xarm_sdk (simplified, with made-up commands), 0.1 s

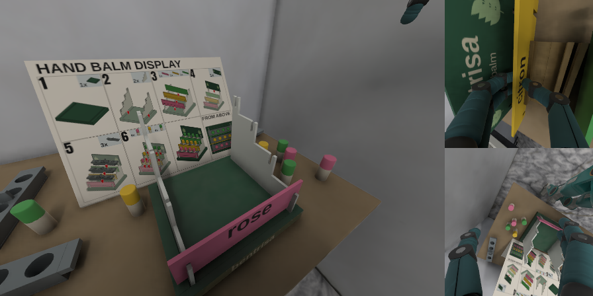R 268 -400 344, 1 1 -100, -54 84 0, 126, tips 0 -75 146, 12 74 147, -12 74 147. L 408 492 61, 49 -1 -87, -87 1 -49, 5, tips 0 13 146, 12 -9 147, -12 -9 148. Base. Head -30 33. Camera 185 -45 292, 73 -42 -55, -50 -87 0
right.set_servo_cartesian([267.9, -399.8, 344.0, -179.9, 0.7, -147.0])
right.set_gripper_position(850)
right.move_thumb(0.0, -74.9, 145.6)
right.move_index(11.5, 73.6, 146.7)
right.move_middle(-11.5, 73.6, 146.7)
left.set_servo_cartesian([408.3, 491.8, 61.4, -150.9, -0.1, -90.5])
left.set_gripper_position(34)
left.move_thumb(0.0, 13.1, 146.1)
left.move_index(11.5, -9.3, 147.3)
left.move_middle(-11.5, -8.8, 147.8)
base.move(0.0, 0.0, 0.0)
head.move(-29.9, 33.2)

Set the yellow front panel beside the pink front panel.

right.set_servo_cartesian([268.0, -399.6, 343.9, -179.9, 0.6, -147.0])
left.set_servo_cartesian([408.3, 491.8, 65.9, -150.9, -0.1, -90.5])
left.set_gripper_position(0)
left.move_thumb(0.0, -2.1, 138.1)
left.move_index(11.5, 0.6, 141.8)
left.move_middle(-11.5, 2.1, 141.7)
base.move(0.3, 0.0, 0.0)
